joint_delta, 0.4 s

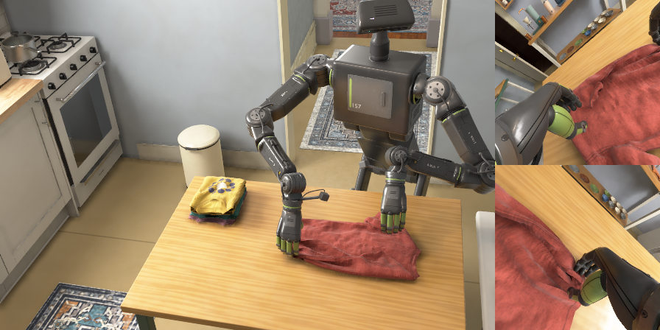R joints 75 20 -95 74 61 -59 47, 561 -53 28, -22 -7 -97, 94 26 -23, 35, tips 15 22 124, 21 72 125, 4 72 125, -12 73 122, -28 74 109. L joints 33 45 -48 131 21 -101 72, 417 198 102, 0 0 -100, -96 -29 0, 30, tips 15 -24 125, 21 -69 125, 4 -69 125, -13 -70 121, -27 -72 109. Torso joints 441. Base. Camera 1804 674 1352, -67 -48 -56, -53 84 -9

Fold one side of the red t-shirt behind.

R499505500511501495504501t500500500m500500500r500500500l500500500 L499504504504511504494501t500500500i500500500m500500500r500500500l500501500 B500500500
